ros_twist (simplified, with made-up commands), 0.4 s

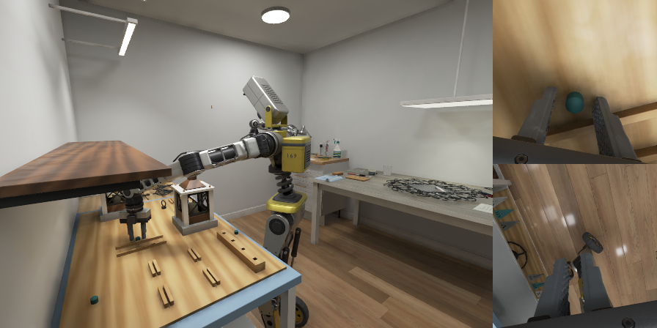R 330 -349 290, 0 0 -100, -56 -83 0, 14. L 470 535 23, 0 0 -100, -87 -50 0, 39. Base. Camera -348 1115 486, 45 -88 -17, -89 -45 -1

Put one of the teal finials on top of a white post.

right_twist: {linear: {x: 0.000, y: 0.000, z: 0.000}, angular: {x: 0.00, y: 0.00, z: 0.00}}
right_gripper: {position: 0.014}
left_twist: {linear: {x: 0.000, y: 0.000, z: 0.000}, angular: {x: 0.00, y: 0.00, z: 0.00}}
left_gripper: {position: 0.000}
cmd_vel: {linear: {x: 0.000, y: 0.000}, angular: {z: 0.000}}
